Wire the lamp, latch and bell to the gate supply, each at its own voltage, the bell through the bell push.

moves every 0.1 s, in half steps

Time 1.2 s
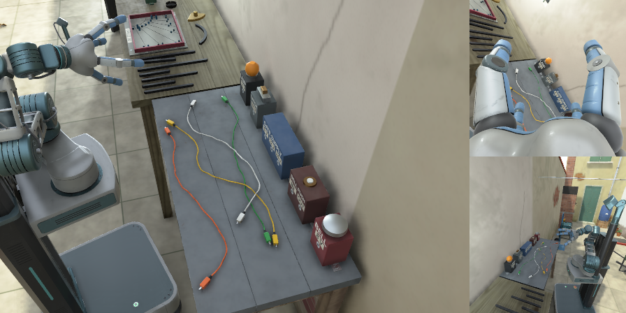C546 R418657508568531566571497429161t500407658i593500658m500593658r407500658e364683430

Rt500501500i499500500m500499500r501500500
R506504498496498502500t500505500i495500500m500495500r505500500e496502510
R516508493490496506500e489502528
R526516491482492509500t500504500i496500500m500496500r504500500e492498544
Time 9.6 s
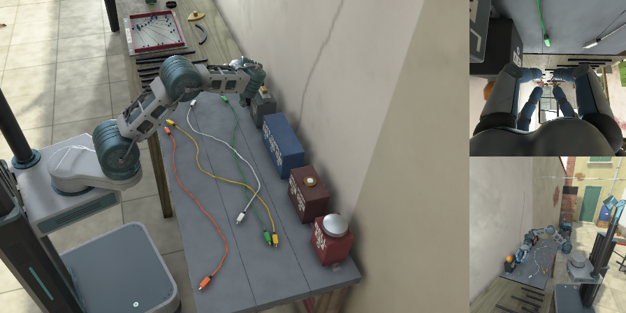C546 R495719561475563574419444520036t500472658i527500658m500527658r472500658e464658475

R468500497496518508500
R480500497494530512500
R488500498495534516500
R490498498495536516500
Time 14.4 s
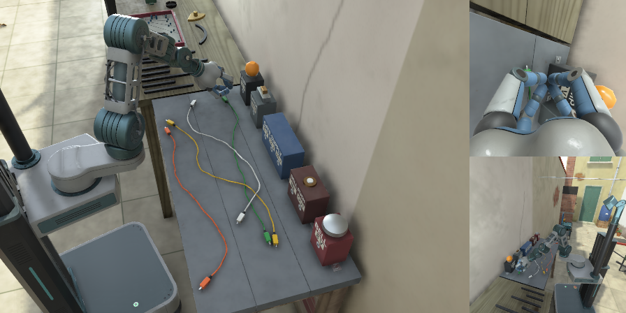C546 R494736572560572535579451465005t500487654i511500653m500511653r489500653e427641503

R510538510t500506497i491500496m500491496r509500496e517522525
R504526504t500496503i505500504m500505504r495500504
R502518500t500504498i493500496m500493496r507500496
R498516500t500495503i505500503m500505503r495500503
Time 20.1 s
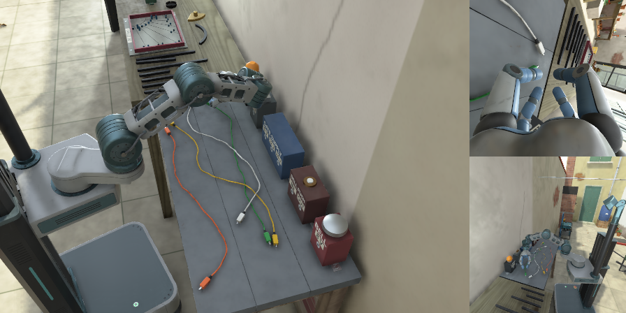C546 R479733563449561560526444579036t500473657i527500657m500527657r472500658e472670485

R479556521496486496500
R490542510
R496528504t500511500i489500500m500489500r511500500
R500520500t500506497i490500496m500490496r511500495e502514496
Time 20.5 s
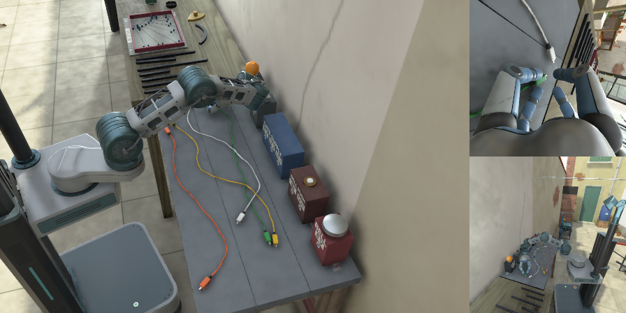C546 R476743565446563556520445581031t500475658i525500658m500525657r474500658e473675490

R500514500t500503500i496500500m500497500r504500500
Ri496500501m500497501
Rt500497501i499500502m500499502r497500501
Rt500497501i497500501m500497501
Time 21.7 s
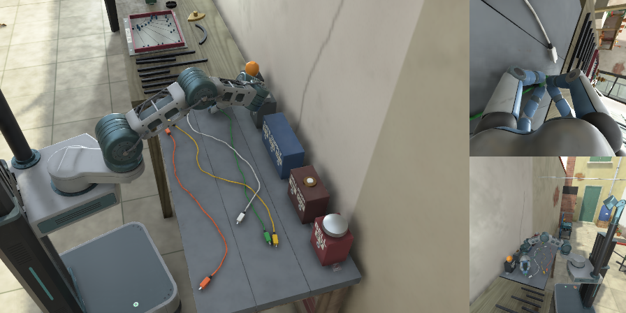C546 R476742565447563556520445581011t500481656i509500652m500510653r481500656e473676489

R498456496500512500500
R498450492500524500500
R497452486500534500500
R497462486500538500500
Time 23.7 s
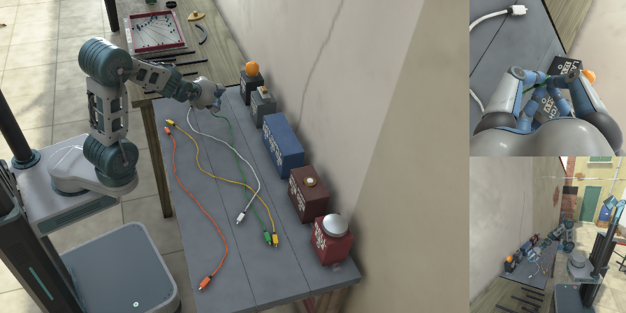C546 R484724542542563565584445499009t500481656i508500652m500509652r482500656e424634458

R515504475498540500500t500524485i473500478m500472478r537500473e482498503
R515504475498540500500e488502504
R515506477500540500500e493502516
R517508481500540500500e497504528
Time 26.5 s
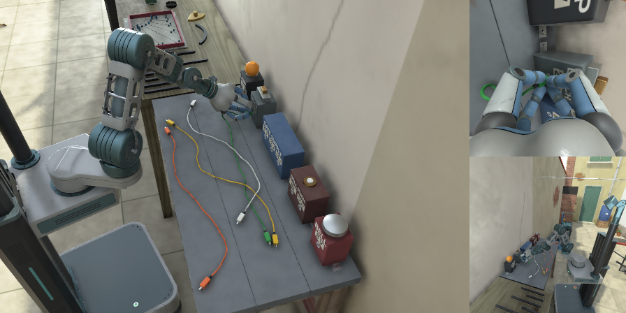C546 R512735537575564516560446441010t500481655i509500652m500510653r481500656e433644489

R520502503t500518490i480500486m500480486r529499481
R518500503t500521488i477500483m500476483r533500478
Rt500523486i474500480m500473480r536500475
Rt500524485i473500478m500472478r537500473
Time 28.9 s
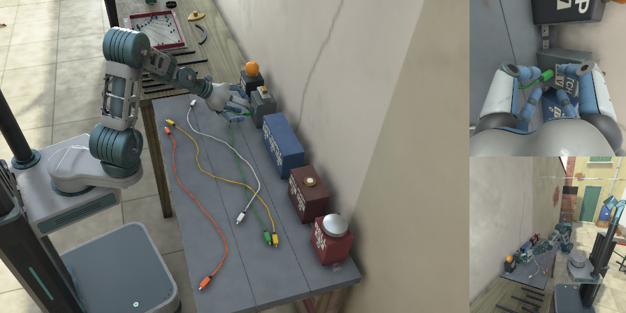C546 R508733536575563517559445441050t500469657i537500659m500538659r469500657e430642487

Ri494500498m500492498
Ri495500499
hold
R492494498t500503499i496500499m500496499r503500499
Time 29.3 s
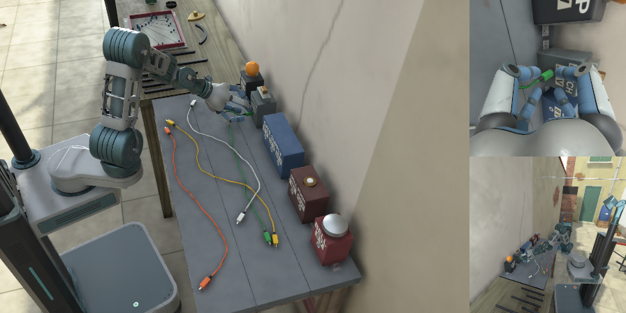C546 R508733536575564517559445441044t500469658i531500658m500531657r469500657e430642487

R478482493500498500500t500511496i484500494m500484494r515500494
R460468490500492498500t500503499i495500498m500496499r504500499
R445460488500480498500t500510496i484500493m500485494r515500494
R440464492500468498500t500499501i500500501m500500501r499500501
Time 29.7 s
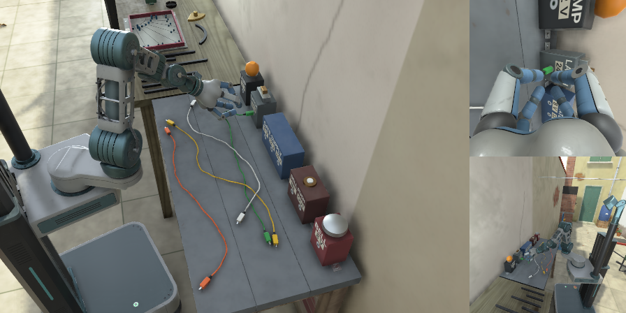C546 R498727534574563524564445447022t500478654i518500653m500519653r481500653e425638479

R440470496502464498500t500507498i490500496m500490496r510500496
R442478502502462498500t500494503i510500504m500509504r491500504
R442482508502460498500i510500504m500509504r491500504
R443486514502460498500
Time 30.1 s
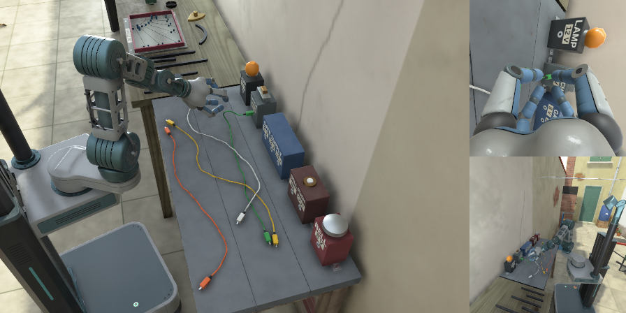C546 R488722535567561542574444463029t500475657i523500655m500523656r477500655e420634463

R443488518502460498500
R443490522502462498500
R445492524502462500500
R445496526502460500500
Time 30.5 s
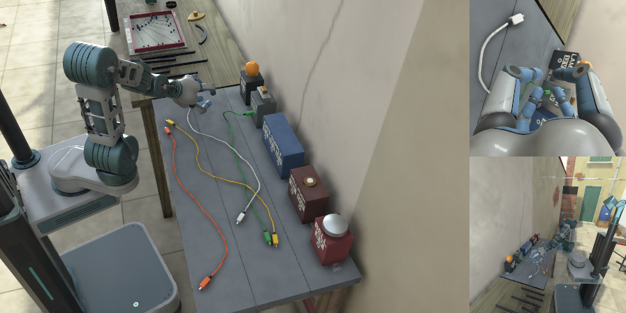C546 R474720541552559562581443487035t500473657i527500657m500527657r473500657e417633453

R447496528502460498500
R447500530502462498500
R447506534502462500500
R455512536504470500500
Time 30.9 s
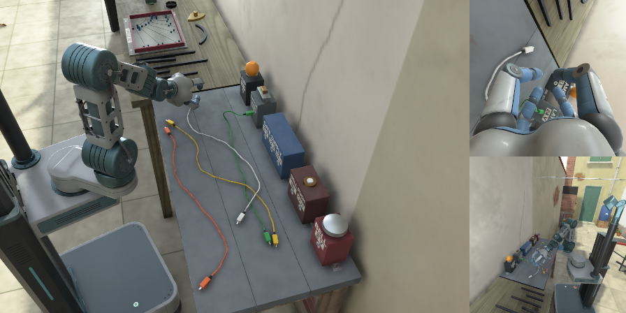C546 R462721547534558574581442508036t500473657i527500657m500527657r473500657e417633451

R471518533502482500500
R485518527500490502500
hold
R498502502
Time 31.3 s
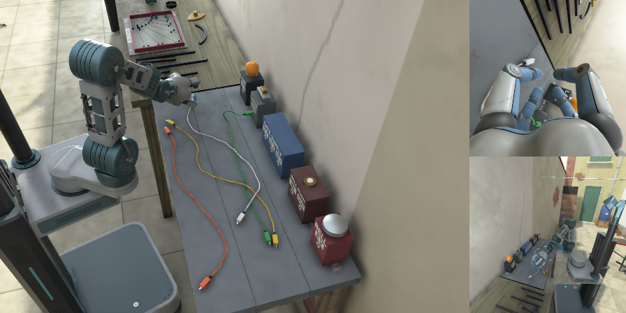C546 R459723552529557577580442513036t500473657i527500657m500527657r473500657e419634456

hold
hold
R503514514
R503528528
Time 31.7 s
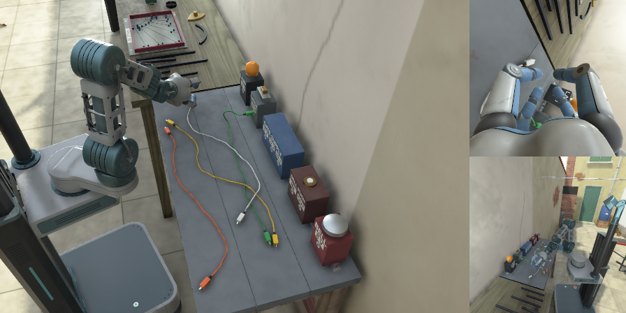C546 R459725554529558577581442513036t500473657i527500657m500527657r473500657e420634458

R502550546e527524567
R502566550e529534581
R504568538500498498500
R503558528
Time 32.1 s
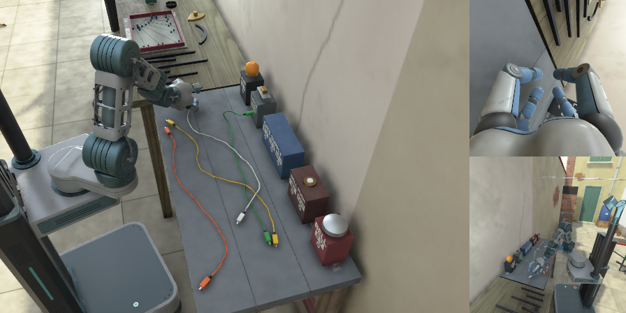C546 R460738563528558577580442514036t500473657i527500657m500527657r473500657e426640473

R503542514
R500526504t500506500i495500500m500494500r505500500
R500518502t500504499i497500499m500496499r503500499
R502516500t500511495i483500492m500483492r517500492
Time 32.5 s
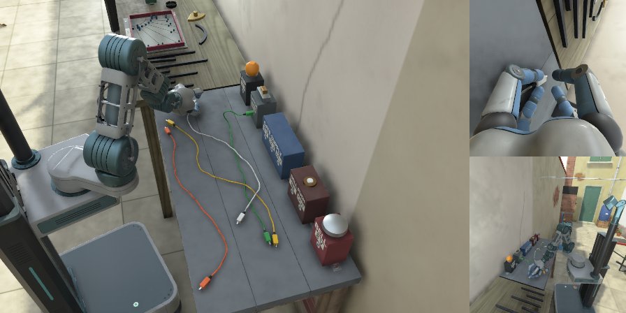C546 R460743564528557577580442514028t500477657i525500657m500524657r476500657e428643480

Rt500504500i496500500m500496500r504500500
R500504500t500496502r496500502
Ri503500504m500503504
Ri499500502m500499502
Ri497500501
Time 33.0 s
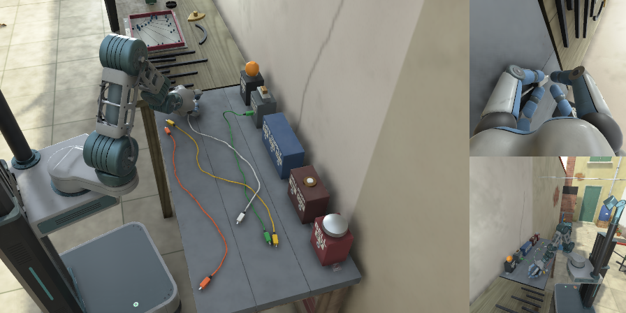C546 R460744564528557577580442514022t500478657i520500657m500519657r477500657e429644481

Rt500509496i487500493m500486492r513500494
Rt500519490i473500482m500472481r529500484
Rt500526484i465500471m500464471r538500473
Rt500519489i477500483m500478483r530500481
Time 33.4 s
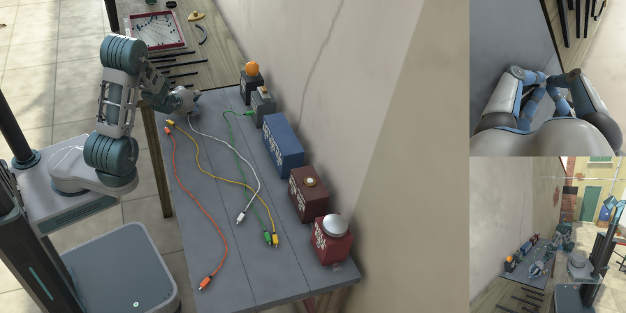C546 R460745564528557577580442514007t500482655i509500652m500508652r482500655e429644481

R500490500t500513494i486500491m500486491r521500488
R500476498t500508497i493500496m500493496r514500493
R498460496500506500500
R498444494500516500500t500509496
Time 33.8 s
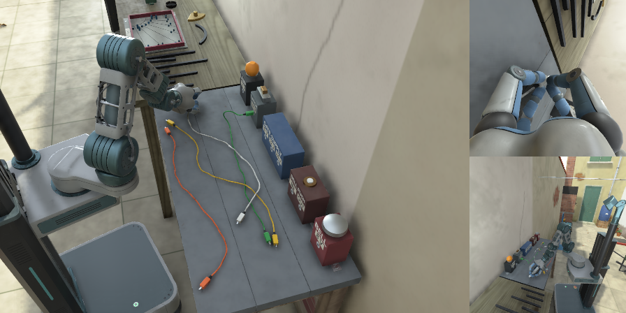C546 R460740563530557576580442513009t500481656i511500653m500509652r481500655e427641478

R498436494500524500500t500511495i489500494m500490494r517500491
R504436490500534500500t500514493i485500491m500486491r521500488
R516444491500540500500t500516491i481500488m500482488r525500485
R534454499500542500500t500518489i478500484m500479484r529500481
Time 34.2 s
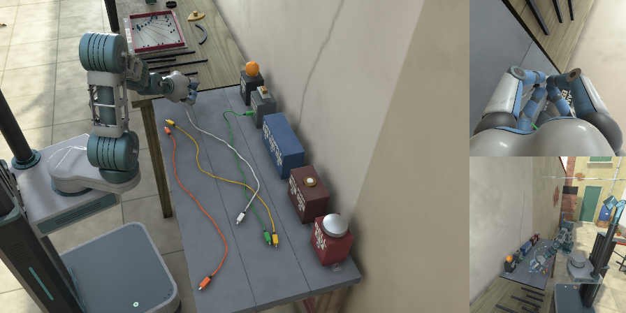C546 R461729562543557570581442498008t500481655i510500653m500508652r481500655e419636472

R550470506500542500500t500521488i475500481m500476482r532500478
R558488510500542500500t500522486i472500478m500473478r535500474
R559502514500540500500
R559512518500540500500r535500475
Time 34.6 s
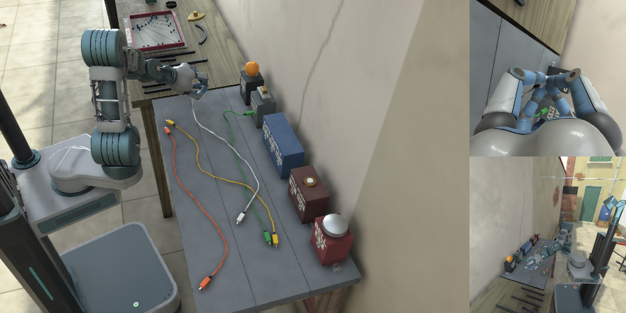C546 R473724563562558552577443472006t500482655i509500652m500507651r482500655e419638480

R557520518500542498500m500474479
R551530518500542498500
R549538516500540500500e508548588
R553544516500538500500e512554586
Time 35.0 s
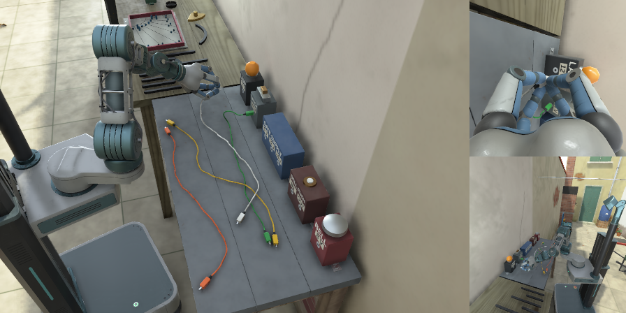C546 R483728566574558534567442453006t500482655i509500652m500507652r482500655e420645499

R557538516500530498500
R555522518500516498500
R551510514500506500500
R544502510
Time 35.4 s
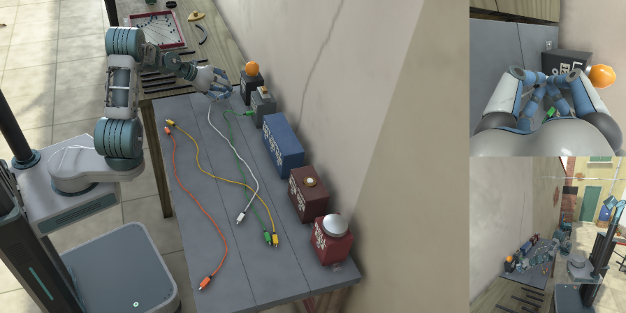C546 R496735569579558520557442442006t500482655i509500652m500507652r482500655e424653510

R534500511t500520489i475500481m500476482r532500478
R524500507t500515492i482500487m500483488r525500484
R518500503t500509496i489500493m500491494r518500490
R516500505t500507497i492500495m500493496r515500492
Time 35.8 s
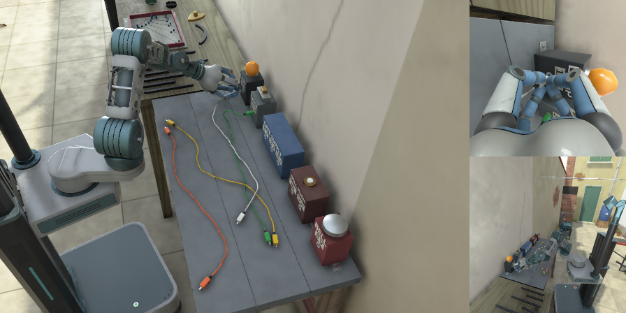C546 R502735570579558520557442442008t500481655i510500652m500508652r481500655e427654511

R518498505t500509496i490500494m500491495r517500491
R522500505t500513494i485500491m500486491r521500488
R522500503t500516492i481500488m500482488r525500485
Rt500518490i478500485m500479485r529500482
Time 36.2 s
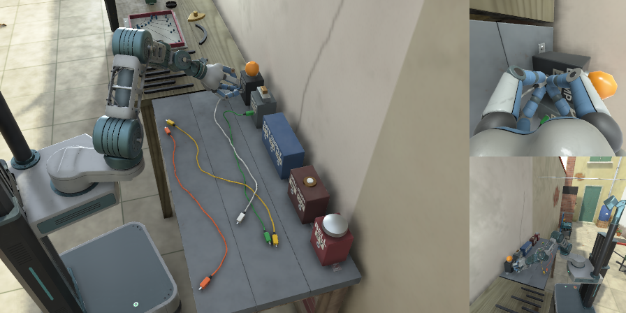C546 R503735571578559520558443442008t500481655i510500653m500508652r481500655e428655511

Rt500521488i475500481m500476482r532500479
Rt500523486i472500478m500473479r535500476
R518500499
R520502501m500474479
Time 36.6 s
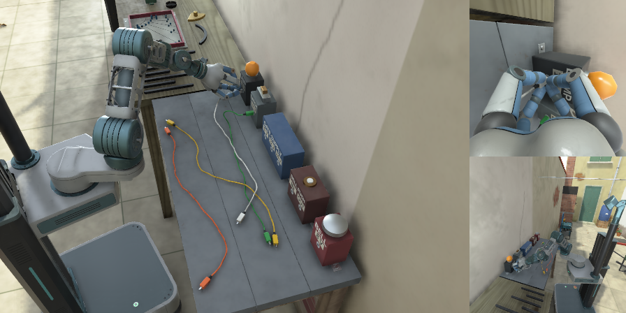C546 R503735571578559520558443442006t500482655i510500652m500507652r482500654e428654511

R526502503
R534504507
R536504509
R542502510
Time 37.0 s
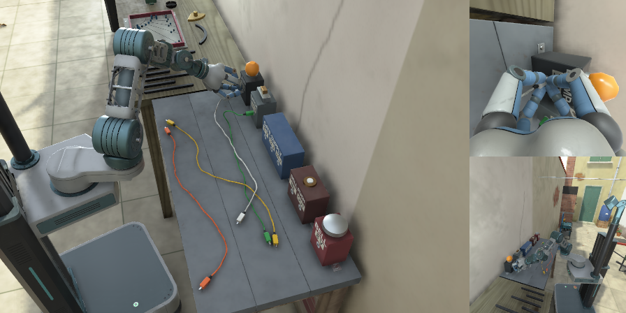C546 R504735572578559520559443443006t500482654i510500652m500507652r482500654e429655512

R542504510
R538504510t500517491i478500484m500480485r527500483
R522502505t500506498i492500496m500493496r510500496
R506500498t500499500i501500500m500501500r499500500
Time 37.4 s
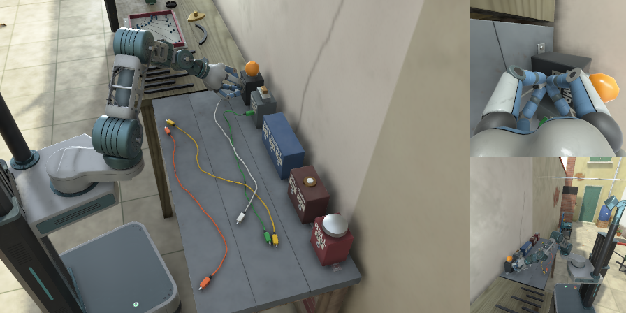C546 R505735572578560520559443443007t500482654i510500653m500508652r481500654e429655512

R500500496t500497500i503500500m500503500r497500500
R500500496t500496500i504500500m500504500r496500501
R498498496t500490501i513500502m500515502r490500501
R496498496t500487503i517500504m500517504r488500503
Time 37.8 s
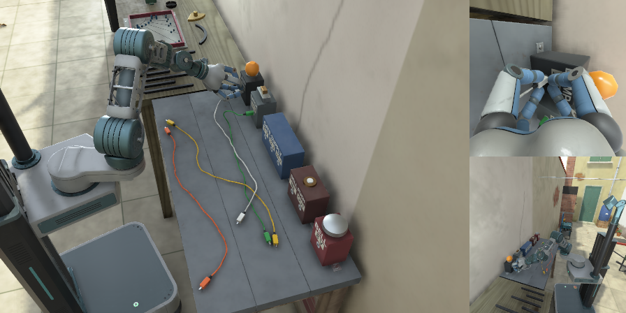C546 R505735571579558520558443442016t500477654i513500653m500512653r477500655e429654511

R488496497t500488503i520500505m500515504r494500502
R482492497t500498502i519500505m500514504
R478492495i516500504m500512503
R476494493i511500503m500504502
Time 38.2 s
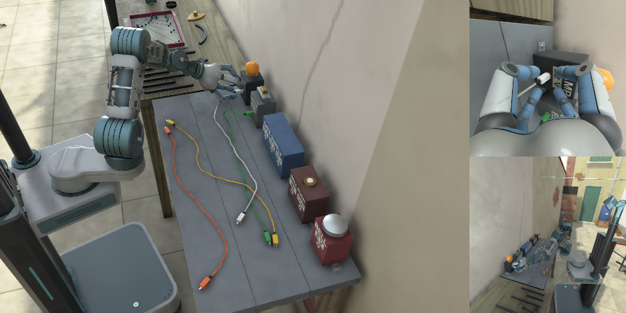C546 R501734570579558520557442442045t500467658i535500658m500531657r469500657e426653510

R484496495i499500500m500500501
R494498496i494500499m500498500
Ri493500499
hold
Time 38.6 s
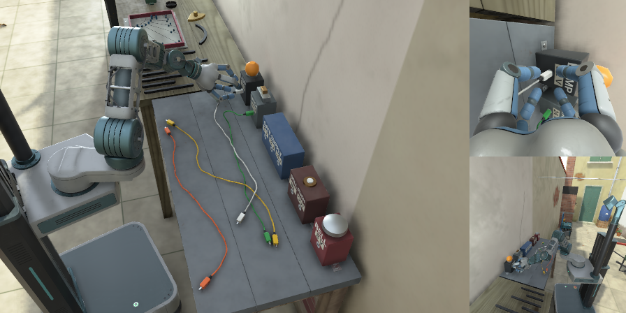C546 R499733569579558520557442442044t500469658i534500658m500531658r469500657e425652509

hold
R486488497t500503499i495500498m500495498r503500499
R472476489t500512495i483500493m500482493r515500494
R457462468496504504500t500504499i494500498m500494498r505500499
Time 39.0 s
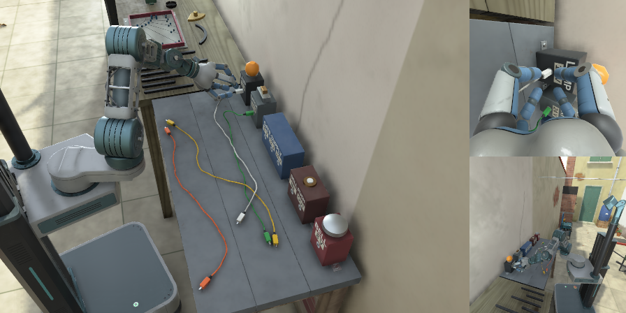C546 R496731569579558521557442442034t500473656i526500656m500526656r473500656e423650508

R454456444494508508500t500510496i484500493m500484493r516500494
R465460419491512514500t500499501i501500501m500501501r499500501
R480470403489514518500t500507497i490500496m500490496r510500496
R496478394485518523500t500494503i511500505m500511505r490500505
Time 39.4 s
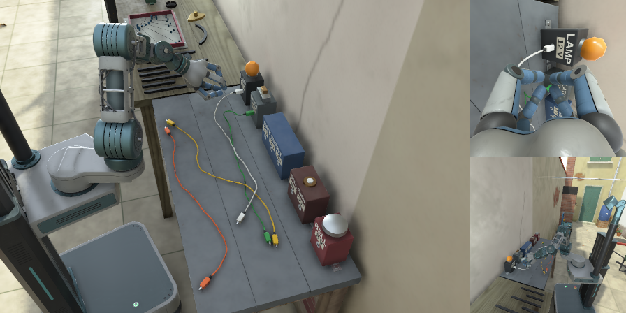C546 R488724556576564513558444441020t500478655i518500653m500517653r482500653e420642494

R504482392483520525500t500494503i510500505
R510486392483522527500
R513488389485522527500
R513490389485520527500
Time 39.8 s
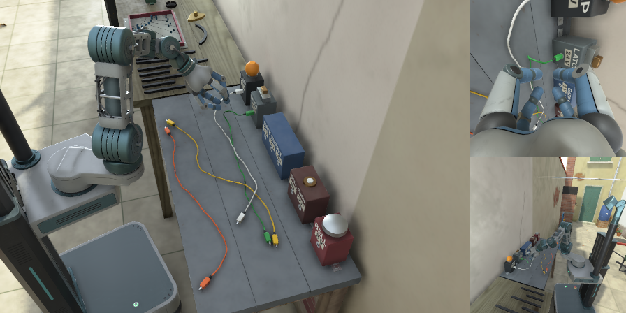C546 R489720530562578494559448438034t500473657i527500657m500526657r473500657e422637481

R516492391483520525500
R518492391483520525500
R520492393483520527500
R520492391483520527500
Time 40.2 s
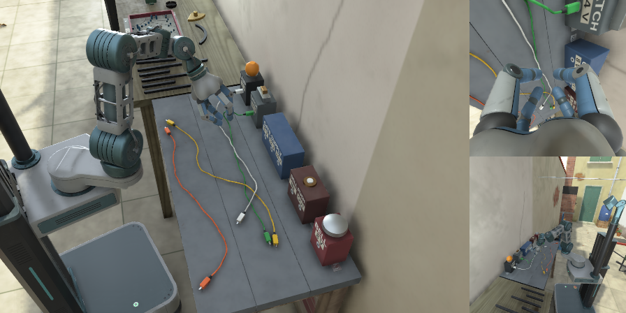C546 R492719507545586477560452436035t500473657i527500658m500527657r473500658e425636473

R520494393483520525500
R520496393485520525500
R522496393485520525500
R522496393483520525500e544516504
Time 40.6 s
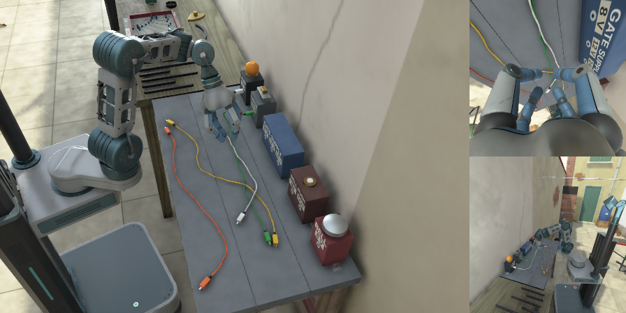C546 R496718484524590463559456432035t500473657i527500658m500527657r473500658e430637470

R524498395483520523500
R524500393483520523500
R526500395483520525500
R526500395485518523500
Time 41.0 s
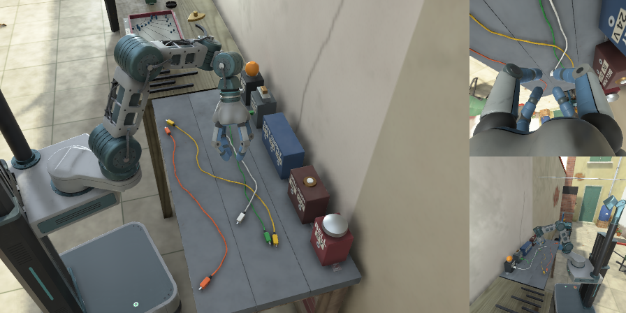C546 R500717461502587451557459429035t500473657i527500658m500527657r473500658e442641473

R528502395485516521500e571532519
R526504401489512514500e563524515
R525508415490508510500e550522506
R519508437e534516501
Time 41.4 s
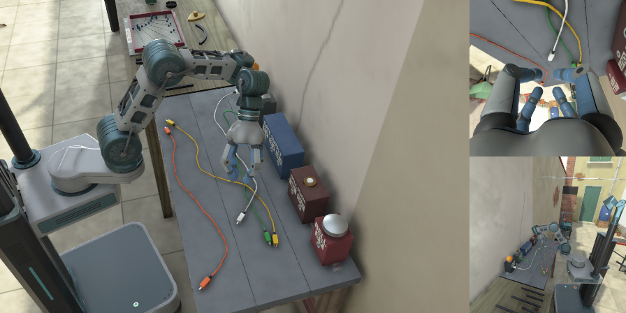C546 R505718440487583446555460426035t500473657i527500658m500527657r473500658e456647475

R517506463e518508497
R509502488
hold
R500500500498500500500
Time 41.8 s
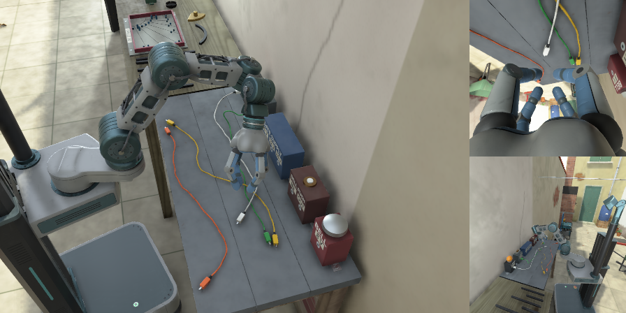C546 R507719435486582445555460427035t500473657i527500658m500527657r473500658e458648474

hold
hold
R500500500
R500510496500504500500
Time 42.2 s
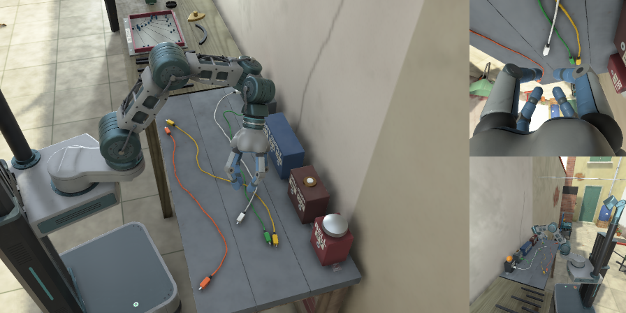C546 R507719435486582444555459427035t500473657i527500658m500527657r473500658e458648474

R498526488500510500500
R495548478500520500500
R493566472500530500500
R493576472502532500500
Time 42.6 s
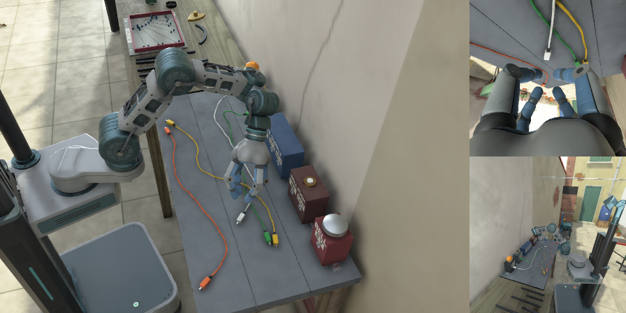C546 R506728431478582446544459420035t500473657i527500658m500527657r473500658e463652472

R493578474502528500500
R491566480500518500500
R496546488
R498530496t500511500i489500500m500490500r511500500
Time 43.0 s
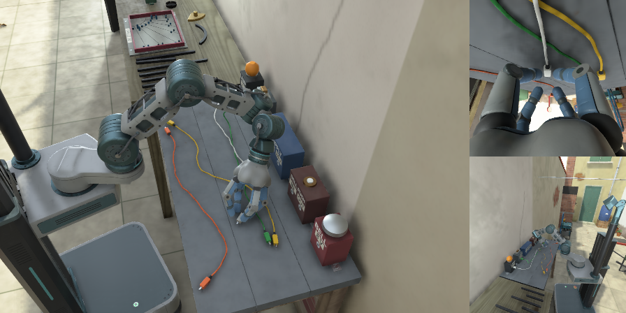C546 R504742427470581450533459415035t500473657i527500658m500527657r473500658e468657468

R500522498502500498500t500506498i489500496m500491497r510500496
R500514500t500503500i496500500m500497500r504500500
R500508500i501500500m500497500r504500500
Rt500497501i502500501m500499502r501500502
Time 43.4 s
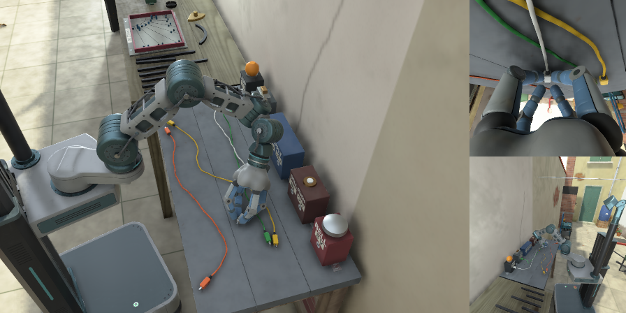C546 R504745427471582450532459414022t500479656i520500656m500520656r481500656e468657468

Rm500497501r503500501
Rt500504498i492500497m500492496r508500496
Rt500515493i476500487m500477486r524500485
Rt500524486i464500475m500466474r535500473
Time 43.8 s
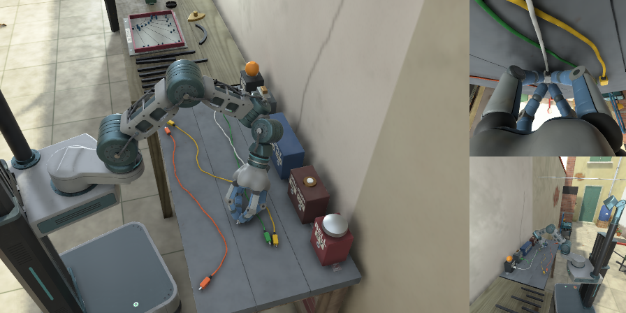C546 R504745427471582451532459414012t500480656i519500656m500511653r490500654e468657468

Rt500525485i463500473m500470476r530500476
Rm500472478r528500477
R500500500
R496490498
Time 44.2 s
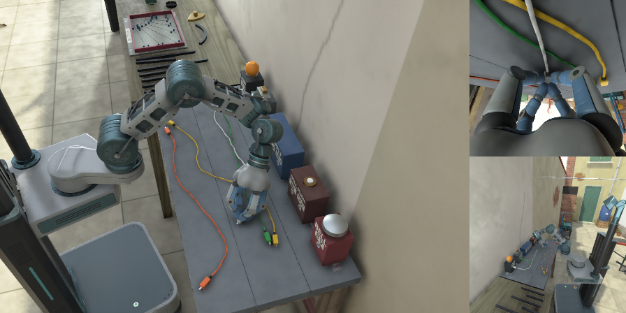C546 R504745427471582450532459414008t500482655i518500656m500509652r492500652e468657468

R492478498500496500500
R490472498500486500500t500519489i469500479m500479484r522500484
R492476500500474500500t500516492i474500484m500483488r517500488
R490482498500468500500
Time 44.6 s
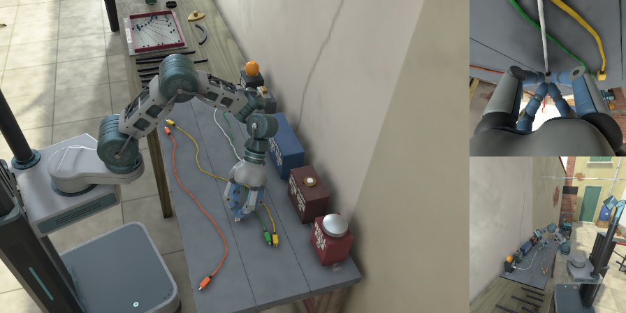C546 R503741427476582448540460418009t500481655i518500656m500509652r492500652e463652468

R490486498500464500500
R488494498500464500500t500518490i472500482m500481486r519500486
R490506498500464500500t500517491i473500484m500482488r518500488
R492514500500464500500
